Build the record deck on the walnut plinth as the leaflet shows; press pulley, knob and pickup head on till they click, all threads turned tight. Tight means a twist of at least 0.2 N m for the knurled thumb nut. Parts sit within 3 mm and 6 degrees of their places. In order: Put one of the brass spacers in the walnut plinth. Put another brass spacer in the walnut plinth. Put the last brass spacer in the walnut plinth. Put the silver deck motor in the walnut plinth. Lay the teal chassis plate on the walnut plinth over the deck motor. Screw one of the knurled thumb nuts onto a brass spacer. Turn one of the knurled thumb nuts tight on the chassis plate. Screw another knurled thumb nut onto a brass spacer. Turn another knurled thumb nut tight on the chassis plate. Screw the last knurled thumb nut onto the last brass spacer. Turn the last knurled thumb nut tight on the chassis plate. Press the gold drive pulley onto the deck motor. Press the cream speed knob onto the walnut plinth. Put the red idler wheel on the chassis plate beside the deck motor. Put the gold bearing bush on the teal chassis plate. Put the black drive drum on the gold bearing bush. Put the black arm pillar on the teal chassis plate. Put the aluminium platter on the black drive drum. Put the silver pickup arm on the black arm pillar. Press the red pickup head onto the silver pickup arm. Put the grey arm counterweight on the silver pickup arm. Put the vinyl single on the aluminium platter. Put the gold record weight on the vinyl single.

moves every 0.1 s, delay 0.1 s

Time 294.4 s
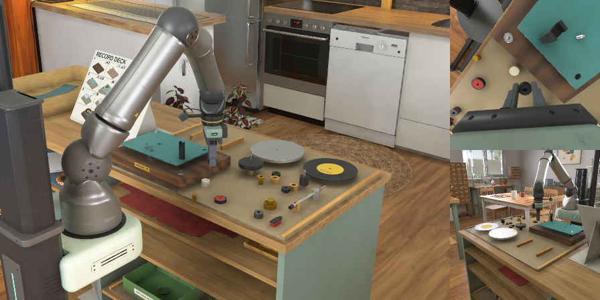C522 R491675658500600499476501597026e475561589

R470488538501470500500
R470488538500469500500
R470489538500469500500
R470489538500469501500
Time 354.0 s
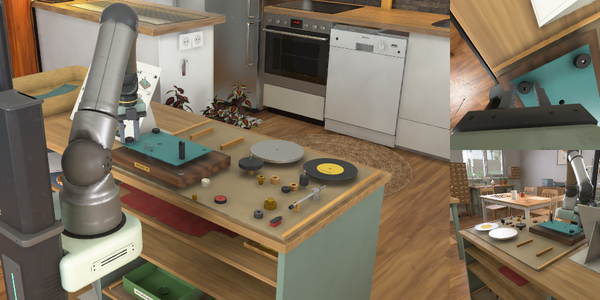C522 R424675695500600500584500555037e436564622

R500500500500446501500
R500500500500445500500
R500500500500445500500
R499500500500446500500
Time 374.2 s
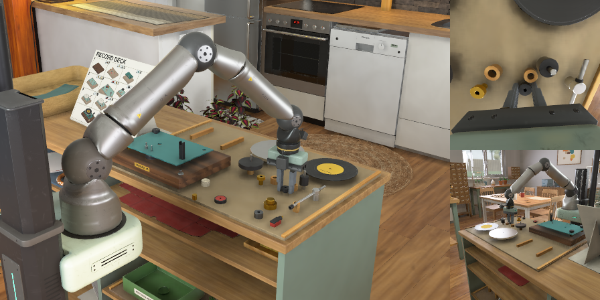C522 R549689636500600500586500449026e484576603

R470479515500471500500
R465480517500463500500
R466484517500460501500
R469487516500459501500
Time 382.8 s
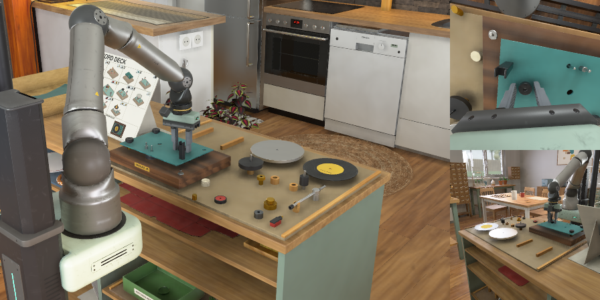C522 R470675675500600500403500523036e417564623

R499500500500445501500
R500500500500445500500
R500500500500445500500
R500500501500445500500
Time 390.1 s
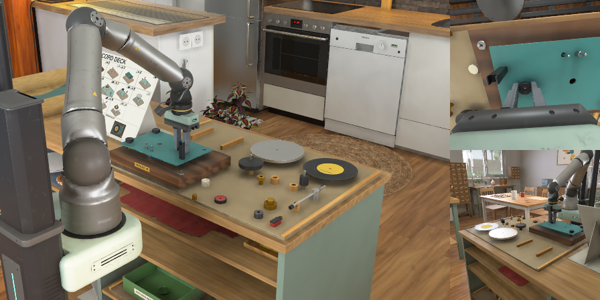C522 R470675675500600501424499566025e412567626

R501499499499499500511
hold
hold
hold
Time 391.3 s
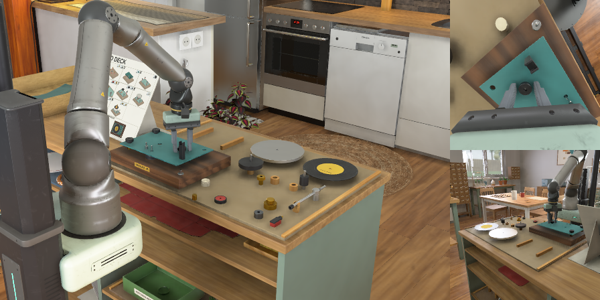C522 R470675675500600500413500451036e424561620

R500500500500445500500
R500500500500445501500
R500500500500445500500
R500500500500445500500
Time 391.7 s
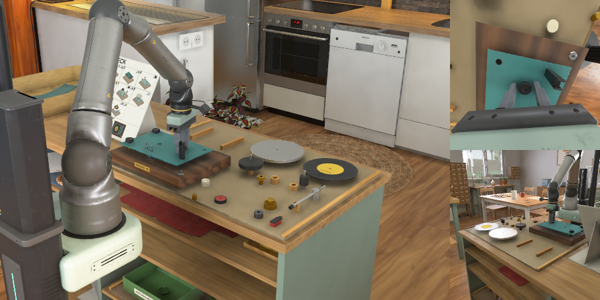C522 R470675675500600500480500402036e431559616

R500500500500445500500
R500500500500445500500
R500500500499445500500
R500500500499445500500
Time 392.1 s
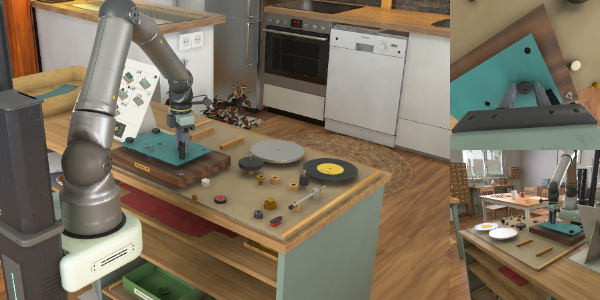C522 R470675675500600500552500415036e436558614

R500500500500446500500
R500500500500446500500
R500500500500445501500
R500500500500445501500e512500495
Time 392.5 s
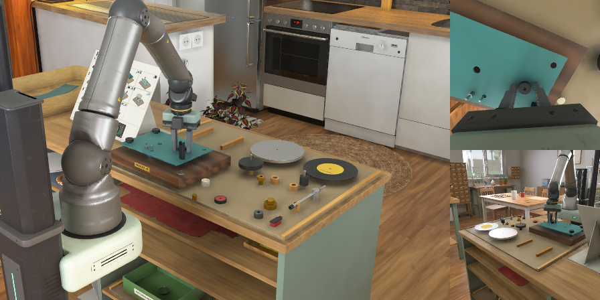C522 R470675675500600500600500494036e445558611

R500500500500445500500
R499500500500445500500
R501500500500445500500
R500500500500445500500
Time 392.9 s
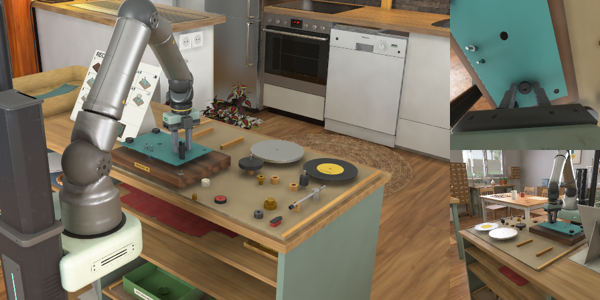C522 R470675675500600500570500571036e451558608

R499500500500445500500
R500500500500445500500
R500500500500445500500
R500500500500445500500
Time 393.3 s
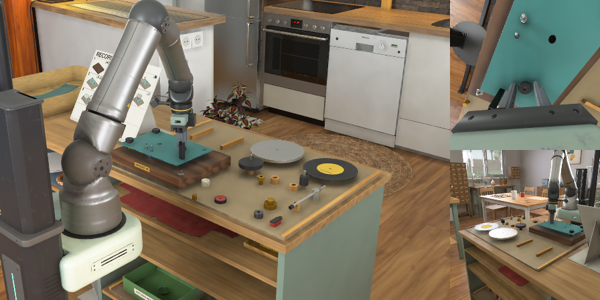C522 R470675675500600500492500600036e458560606

R500500500500445500500
R500501500500445501500
R500500500500445501500
R500500500500445500500
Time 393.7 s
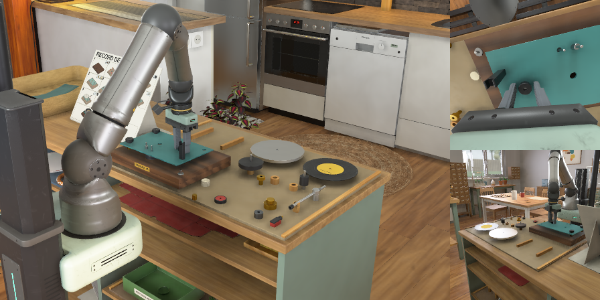C522 R470675675500600500426500567036e464561604

R500500500500449500500
R500500500500469500500
hold
R500500500500499500500
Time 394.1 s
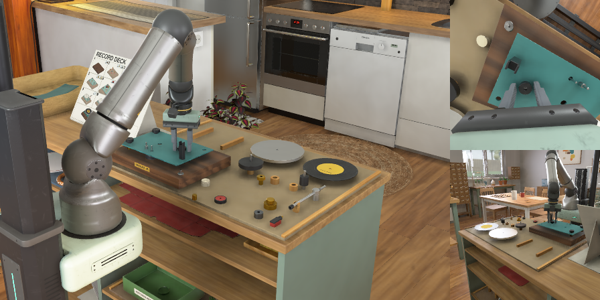C522 R470675675500600500401500514036e471564601

R500501500
R500500500500500501480
hold
hold
hold
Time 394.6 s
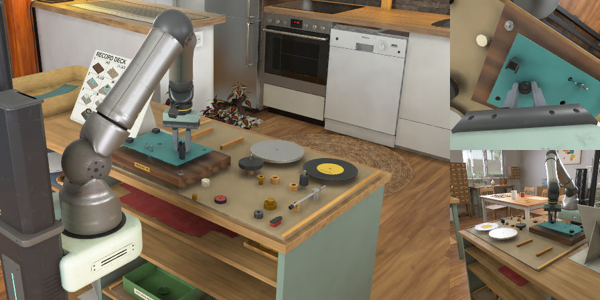C522 R470675675500600500401500513026e471564601

R500500500500504500500
R500500500500524500500
R500500500500545500500
R500500500500554499500
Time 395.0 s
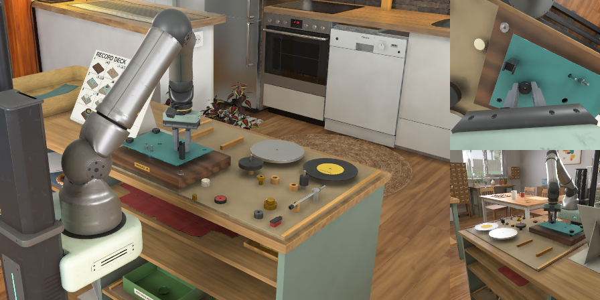C522 R470675675499600500408500539026e468563602

R500500500500555499500
R500500499500555500500
R500500499500555500500
R500500499499555500500
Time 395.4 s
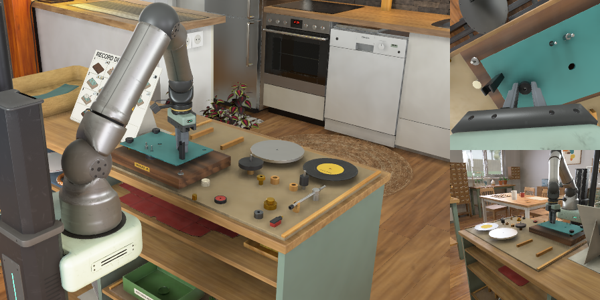C522 R470675675500600500459499591026e462560604

R500500499499555500500
R501500499499556500500
R501500499499556500500
R500500499499555499500
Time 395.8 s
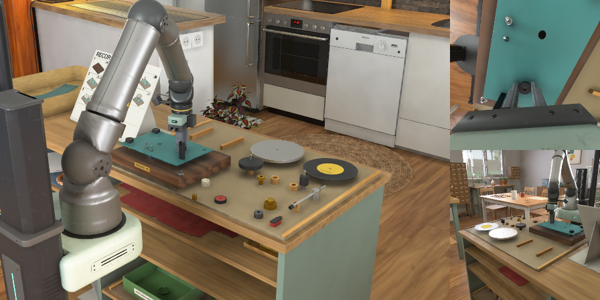C522 R470675675499600500552500586026e453558607

R500500499499555499500
R500500499500555500500
R501500499500555500500
R501500499500555500500
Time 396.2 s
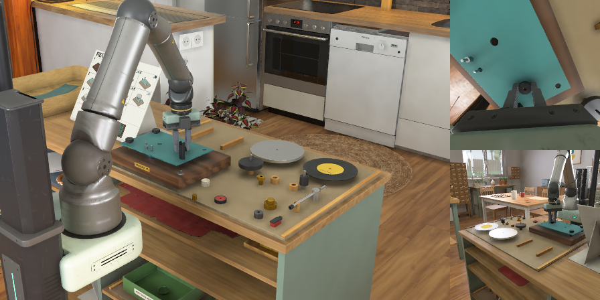C522 R470675675500600500599500517026e446558610

R501500499500555500500
R500500499499555500500
R501500499499555500500
R501500499500555500500
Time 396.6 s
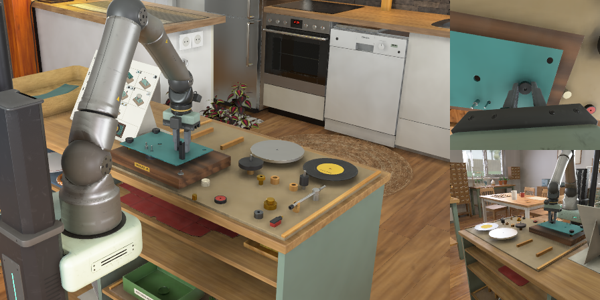C522 R470675675500600500577500437026e440558613

R501499499500555500500
R501499499500555500500
R501499499500555500500
R501499499500555500500
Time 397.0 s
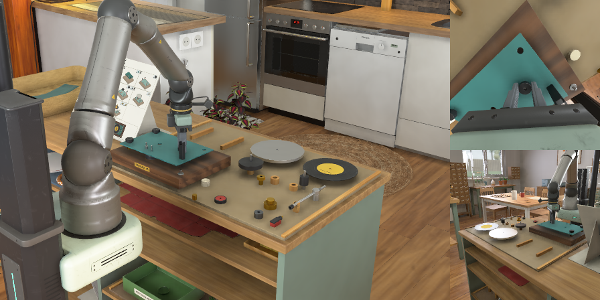C522 R470675675500600500503500400025e433559616

R501499499499555500500
R501499499499555500500
R501499499499556499500
R501499499499555499500
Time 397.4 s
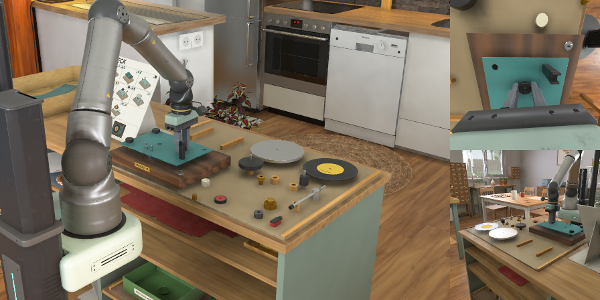C522 R470675675499600500426500432025e426560619

R501499499500555500500
R501499499500555500500
R501499499499555500500
R501499499499555500500
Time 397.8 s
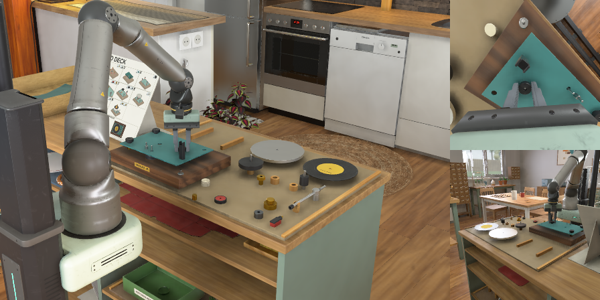C522 R470675675499600500401499511025e419563622

R501499499499551499500e477513511
R501499499500532499500
hold
hold
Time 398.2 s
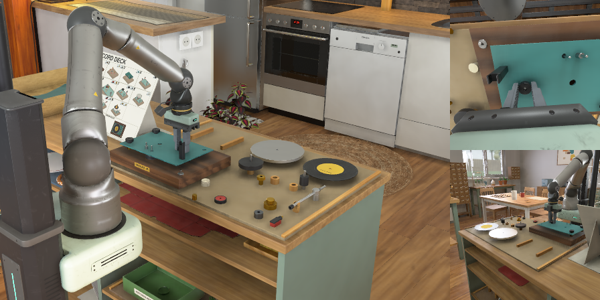C522 R470675675500600501425500566025e413567625

R501499499499500500500
hold
hold
R501499499500499500511
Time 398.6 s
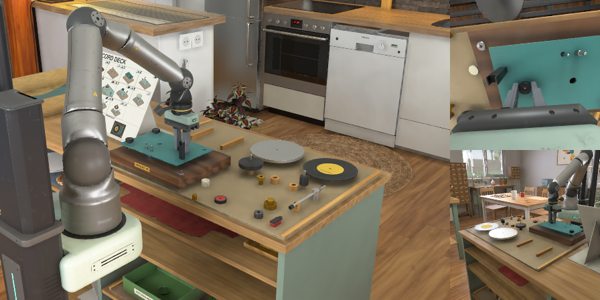C522 R470675675500600500425500566025e413567625

hold
hold
hold
R499500500500496500500
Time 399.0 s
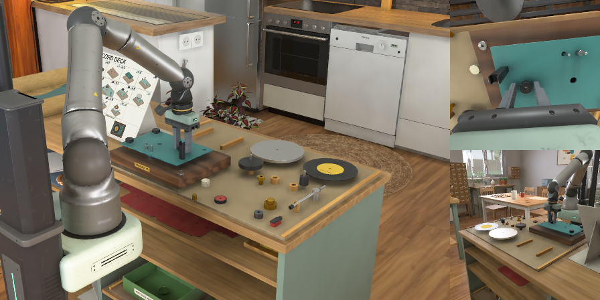C522 R470675675500600500425500566036e413567625

R499500500500476500500
R500501500499455500500
R501500500500447500500
R500500500500445500500
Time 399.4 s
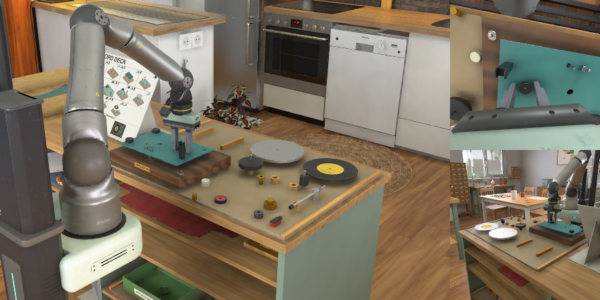C522 R470675675500600500406500535036e416565624

R500499500500445500500e514493493
R500500501500445500500
R500500500500445500500
R500500500500445500500
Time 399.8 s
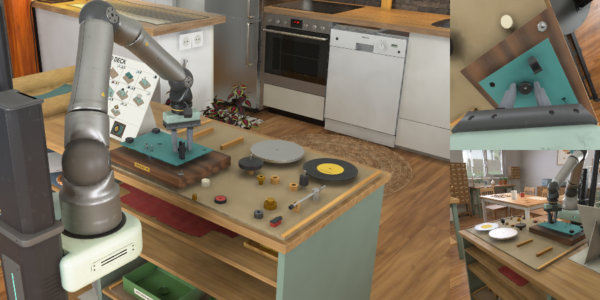C522 R470675675500600500412500452036e423562620

R500500500500445501500
R500500500500445501500
R500500500500445500500
R500500500500445500500
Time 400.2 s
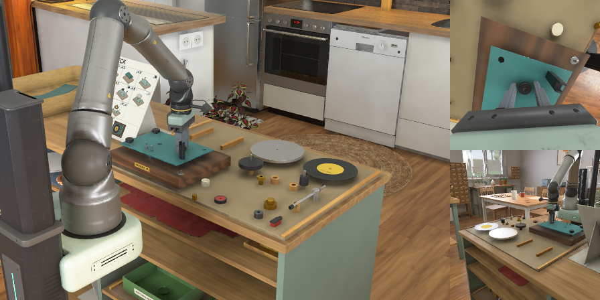C522 R470675675500600500489500401036e433559616

R500500500500446500500
R500500500500446500500
R500500500500445500500
R500500500500445500500
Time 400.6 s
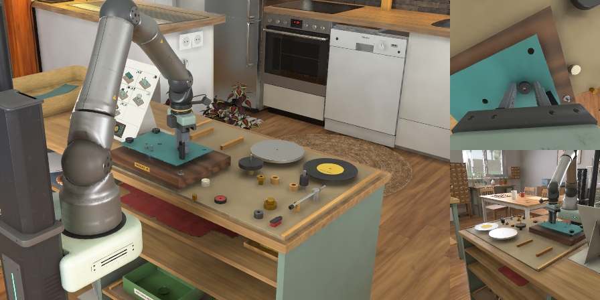C522 R470675675500600500568500427036e440558613

R500500500500445500500
R500499500500445500500
R500500500500445500500
R500500500500445500500
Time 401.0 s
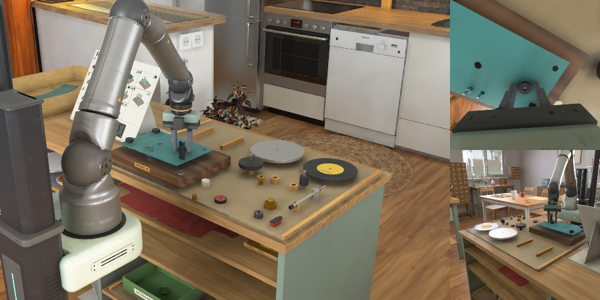C522 R470675675500600500600500503036e446558610

R500500500499446500500
R500500500499446500500
R500500500500445500500e512502495
R500500499500445500500
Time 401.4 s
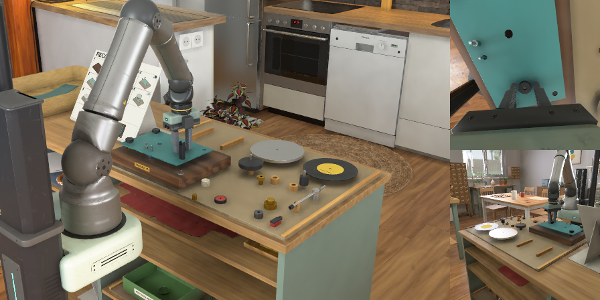C522 R470675675500600500563500577036e453559607

R499500500500445500500
R500501500500445501500
R500500500500445501500
R500500500500445500500
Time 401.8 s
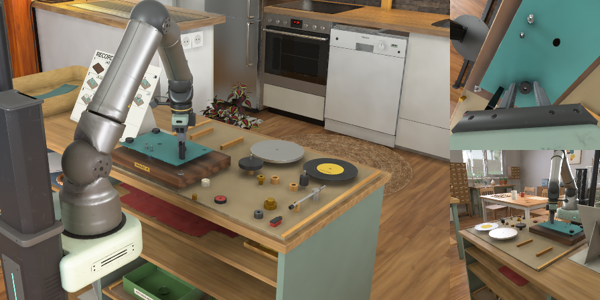C522 R470675675500600500493500600036e458560606

R500500500500445500500
R500500500500449500500
R500500500501469500500
hold
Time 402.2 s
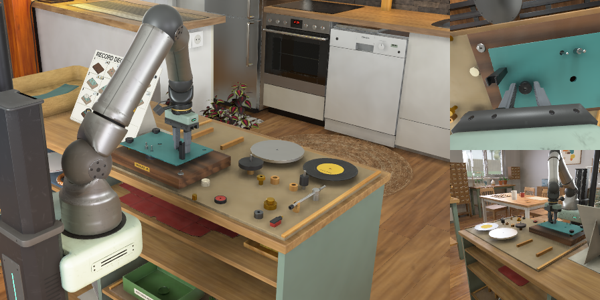C522 R470675675500600500422500562036e466562603

R500500500500499500500
hold
R500500500500500500480
hold
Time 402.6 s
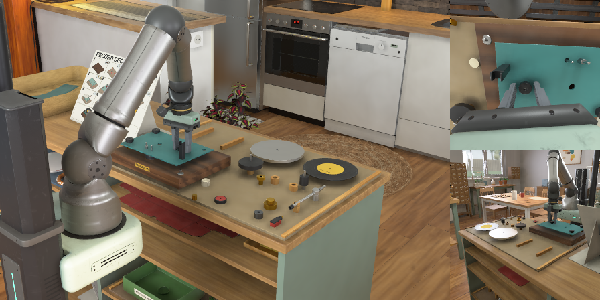C522 R470675675500600500416500555027e466562602

hold
hold
R500500500500504500500
R500500500500524500500
R500500500500545500500
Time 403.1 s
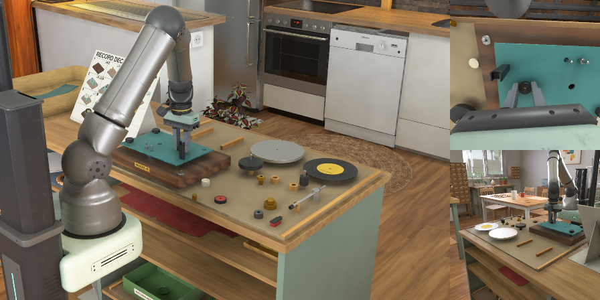C522 R470675675500600500421500561026e465562603

R500500500500554500500
R501500500500556500500
R501500500500555500500
R501500500500555500500
